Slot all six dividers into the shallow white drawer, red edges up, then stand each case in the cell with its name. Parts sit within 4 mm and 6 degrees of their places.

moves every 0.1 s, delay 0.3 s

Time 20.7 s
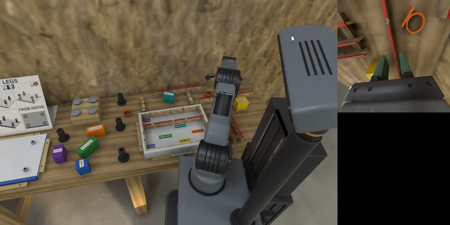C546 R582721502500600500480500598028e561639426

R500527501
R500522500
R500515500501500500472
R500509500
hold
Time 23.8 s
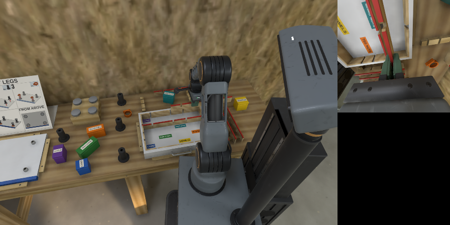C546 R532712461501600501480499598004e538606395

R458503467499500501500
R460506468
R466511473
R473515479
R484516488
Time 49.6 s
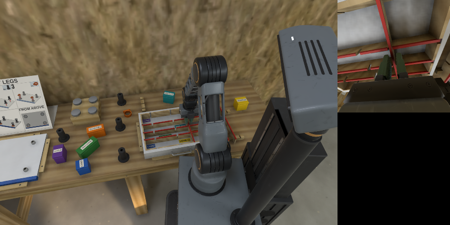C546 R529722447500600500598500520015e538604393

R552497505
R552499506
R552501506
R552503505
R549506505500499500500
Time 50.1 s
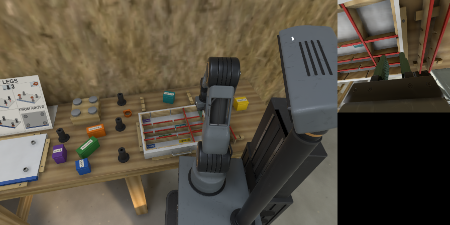C546 R553715450500600500598500520028e547604391

R541510504
R531513503
R518513502
R507510501500500499500
R502505501
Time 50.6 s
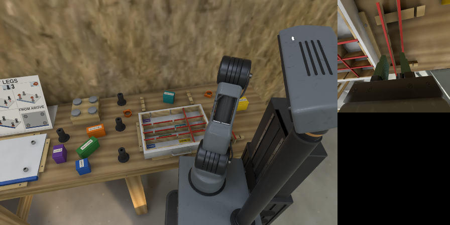C546 R578718452499600500598501521028e557608397

hold
hold
hold
R499509500
R500518500
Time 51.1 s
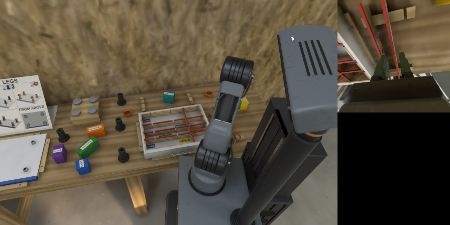C546 R581721453500600500598500521028e559609399

R500523500499501499500
R500523499499501499472
R500520500500500500500
R500514500
R500507500
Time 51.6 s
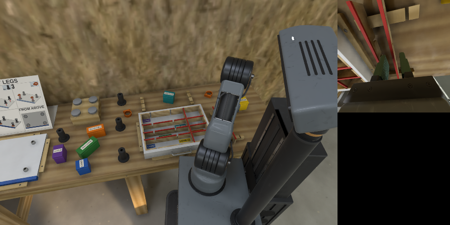C546 R581730453501600499598500520028e561613404

hold
hold
hold
hold
hold
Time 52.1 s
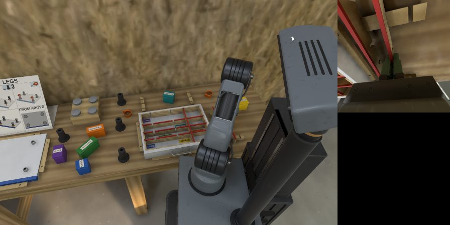C546 R581734453500600499598500520005e562615406

R500491500
R500481500
R500468499
R497459499
R485460498
R470469496
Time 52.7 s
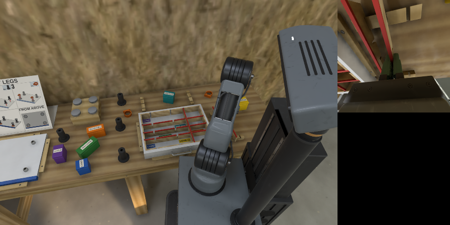C546 R581726453500600499598500520004e560611402

R457482495
R450492494
R447497493
R446499493
R446500493
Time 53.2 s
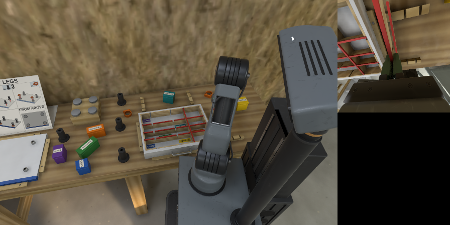C546 R564712450501600499598499520004e550603390

R446501494
R446501494
R447502493501499501500
R447504493
R448507494
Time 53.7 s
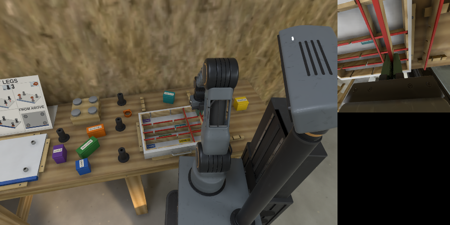C546 R535712446501600499598499520004e540602387

R456512495
R467516496
R481516498
R492514500500500501500
R498508500
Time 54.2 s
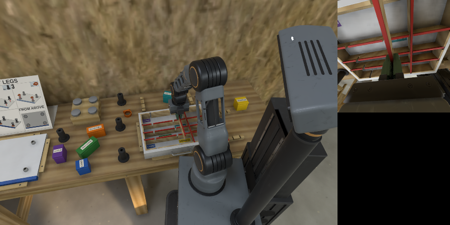C546 R511716443501600500598499521004e531603389

R499504500
hold
hold
hold
R501502500498501500500
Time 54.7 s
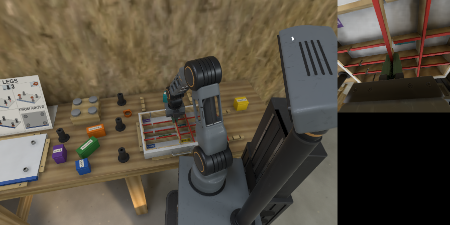C546 R509720443500600500598500521004e529605392

R501504500496501499500
R500505500
R500505500498500499500
R500505501499500500500
R500504503
R499503502501500500500
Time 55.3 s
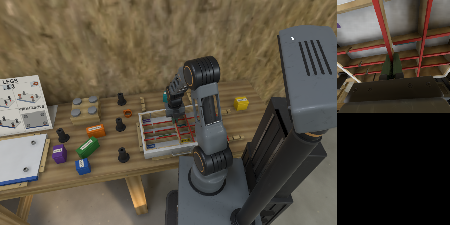C546 R509722443501600496598500520004e529606394

R500504500502500500500
R500508500502500501500
R500512499502500501500
R500515499
R500516500
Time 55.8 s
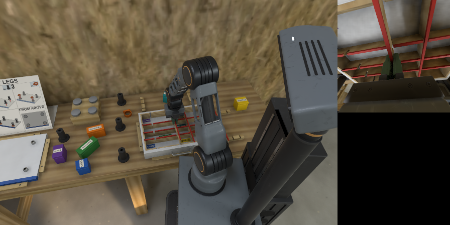C546 R509725443501600497598500520004e528607396

R500515500
R500512500
R500507500
R500502500
hold
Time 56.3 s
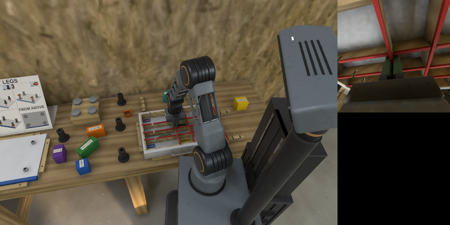C546 R509732443500600498598500520004e526611401

hold
R500500500
hold
hold
hold
R500500500500500500511
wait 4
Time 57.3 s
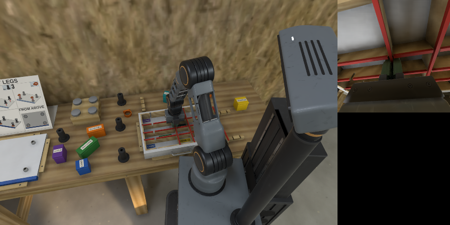C546 R509733443500600499598500520005e526611401

hold
R500497500
R500489500
R501477499
R504465499
R512461500500500500513
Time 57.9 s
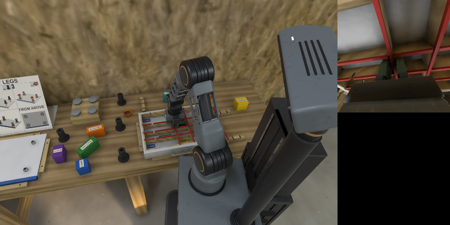C546 R509731443500600499598500520015e526610400

R529468500
R543480500
R550489499
R552495499
R553498499
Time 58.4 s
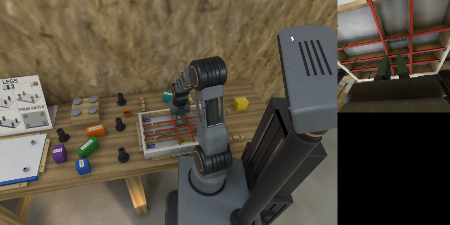C546 R521715443500600499598500520028e535602388

R553500500501500499500
R553501500
R553503500
R552505500
R548508500500499499500
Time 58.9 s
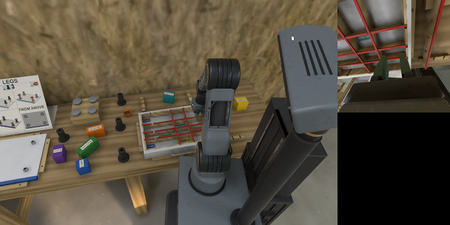C546 R549713443500600500598501520028e545601385

R540512500
R530515500
R517514500
R506511500
R501506500
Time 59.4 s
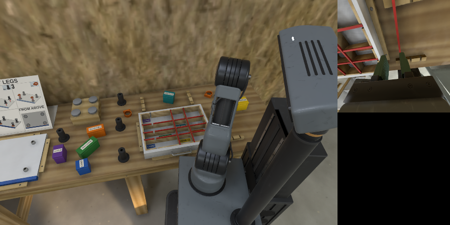C546 R571718443500600500598500521028e553604390

R500502500500500500500
hold
R500500500
R500503500
R500511500
R500519499499501500500
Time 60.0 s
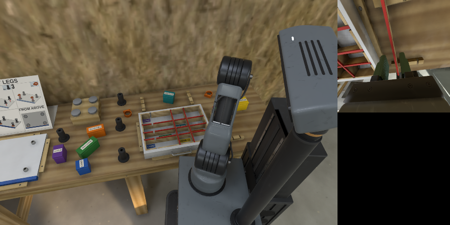C546 R573721443500600500598500521028e555605392

R500523500
R500522500500500500472
R500518500
R500512499
R500505500
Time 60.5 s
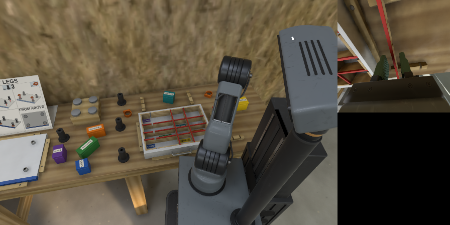C546 R573730443500600499598500520028e557609399

hold
hold
hold
hold
hold
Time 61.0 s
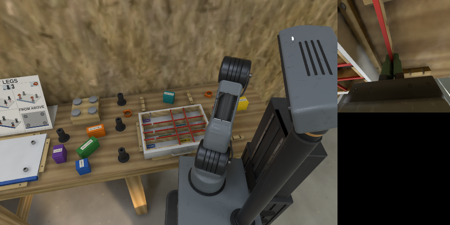C546 R573734443500600499598500520005e558611402

R500490500
R500479500
R500466499
R497458499500498500500
R483461499500486500500
R467471498499473500500
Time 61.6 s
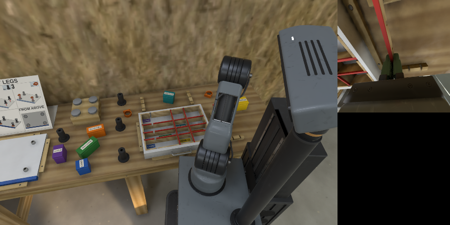C546 R573725443500600499598500520004e556607395

R457483498499464500500
R455492497500461501500
R457498497500460501500
R459499498500460501500
R460500498500460501500
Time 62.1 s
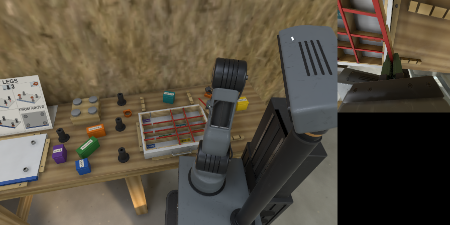C546 R556711442501600499577500564004e547601383

R461500498500460501500
R462501498500461500500
R463501498500461500500
R463501498500460501500
R464500498500460501500
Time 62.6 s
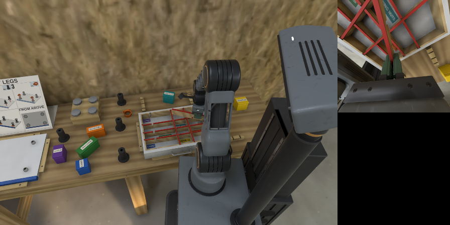C546 R536711440501600499515500599004e541600382

R464500498500460501500
R463500499500460501500
R463500499500461500500
R463500498500461500500
R461501498500460501500
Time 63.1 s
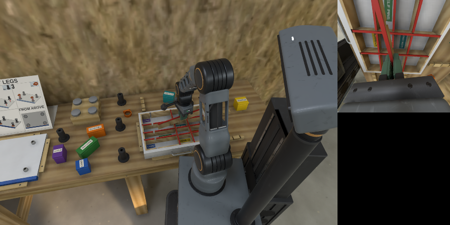C546 R516711439500600500444500583004e535601382

R460502498500461501500
R457504498500461500500
R456506497500462500500
R460511498500466501500
R467514499500472501500
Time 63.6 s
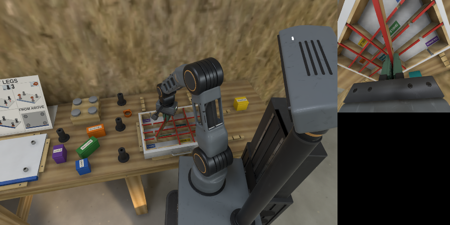C546 R495712438501600500403501523004e526603385

R480516499500482501500
R492514499500491501500
R499509500500496500500
R500504500500499500500
hold
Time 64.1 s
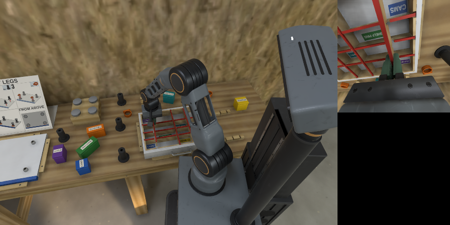C546 R481719437500600500402500480004e518608390

R500500500
hold
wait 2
R500502500499501500500
R500505500498501500500
R500506500
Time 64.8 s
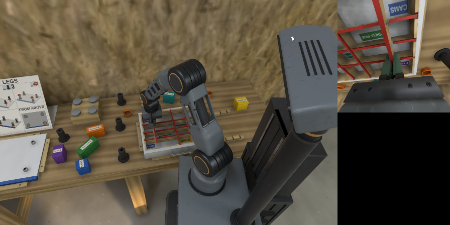C546 R481720437500600500402500479004e517608391

R500505500499500499500
R500504501
R499504503
R500504502
R500504500501500501500
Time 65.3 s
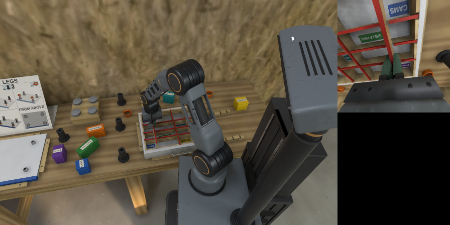C546 R481723437501600498402501480004e516610393

R500508500502500501500
R500511499502500500500
R500515499502500500500
R500516500
R500515500
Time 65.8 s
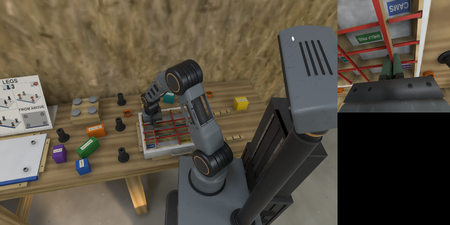C546 R481726437500600500402500480004e514611394

R500512500
R500507500
hold
hold
R500500500
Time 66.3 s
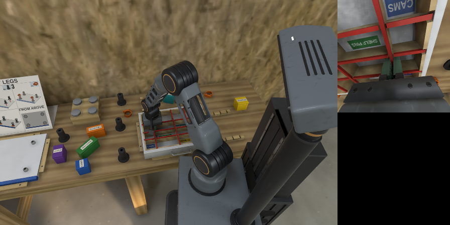C546 R481733437500600501402500480004e512614398

hold
hold
hold
R500500500500500500511
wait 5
R500496500
R500487500
R498475498500501500500
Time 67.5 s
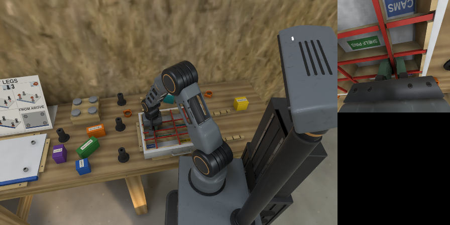C546 R481733437500600501402500480015e512614398

R494462495500504500500
R485459489500508500540
R471469480499514500540
R460483472499519500540
R455492468500522500540
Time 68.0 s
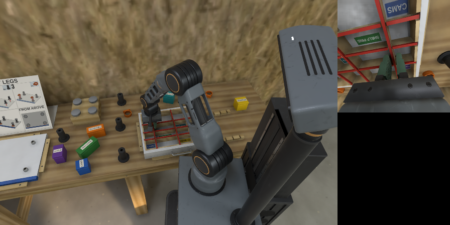C546 R479720436500600501401500484015e517607389

R454496467500523500540
R453499467499524500537
R453501467499526501500
R453501467499526501500
R453500467499526501500
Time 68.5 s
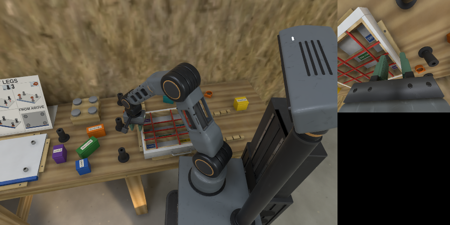C546 R457713420501600501402500521039e508608382

R453501467500527500500
R453501467500527500500
R453501467499525501500
R454501467499524501500
R453503467500523501500
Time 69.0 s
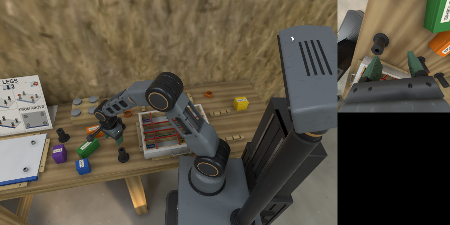C546 R432713402501600501424500565063e495615376

R455506469500521500500
R461509473499517500500
R471512479499512501500
R483513488500507501500
R493511496500504501500
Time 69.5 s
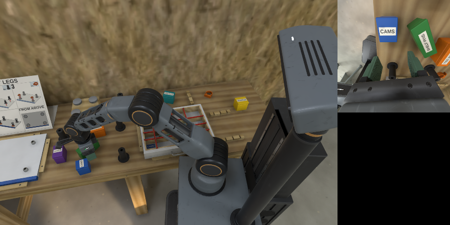C546 R408715384501600500457500590063e481628370

R498506499
R500502500
R500500500500500500500
hold
hold
